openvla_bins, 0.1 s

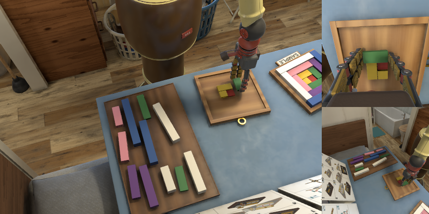R 311 -102 1228, 6 55 83, 21 81 -55, 58. Camera 1046, -6 -55 -84

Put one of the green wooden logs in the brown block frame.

128 128 128 128 128 128 96
